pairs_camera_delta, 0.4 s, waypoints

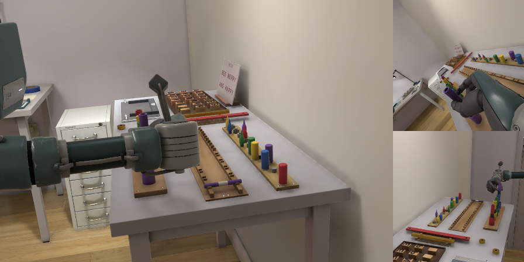R -104 0 849, -71 11 70, 65 -27 71, 6, tips 15 31 124, 16 59 126, 6 45 63, -10 42 56, -22 42 51. Base. Camera 1177, -7 -95 -30

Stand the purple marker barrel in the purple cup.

position x=-4 y=+3 z=-1 rotation rx=+0.2 ry=-0.2 rz=+0.5 grip=-6 thumb thumb_x=+1 thumb_y=+11 thumb_z=-3 index index_x=+2 index_y=-11 index_z=-3 middle middle_x=+0 middle_y=+0 middle_z=+0 ring ring_x=+0 ring_y=+0 ring_z=+0 little little_x=+0 little_y=+0 little_z=+0 | base forward=+0 left=+0 turn_left=+0.0
